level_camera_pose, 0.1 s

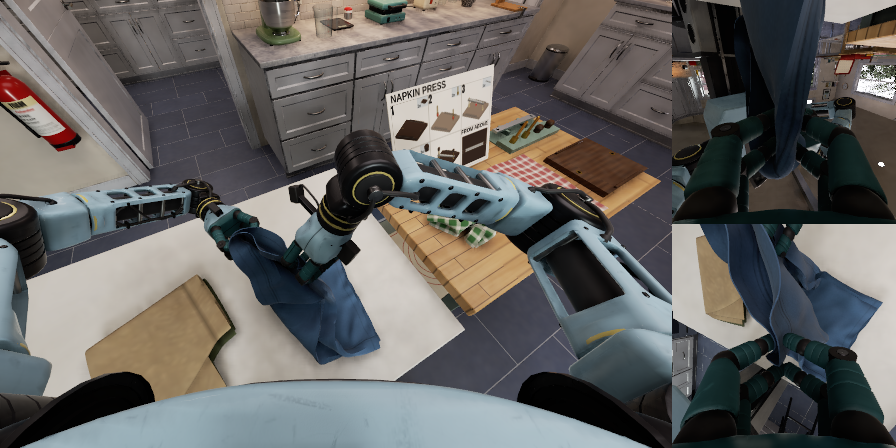R -53 372 168, -40 91 -13, 63 37 68, 0, tips 18 -10 129, 19 6 127, -19 5 127, -19 -5 127. L -172 410 231, 76 0 -65, 65 0 76, 0, tips 18 8 128, 19 -8 128, -19 -10 130, -19 6 128. Base. Head 0 54. Camera 621, 0 81 58, 100 0 0
R487593292460591487563537568000t500500500i500500500m500500500r500500500 L457602308576500435565500576000t500500500i500500500m500500500r500500500 B500500500 E500500

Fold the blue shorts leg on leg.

R484591288464592486570536562000t500521489i500474483m500474482r500526482 L457602308578500437563500578000t500482490i500529481m500532478r500473481 E499500
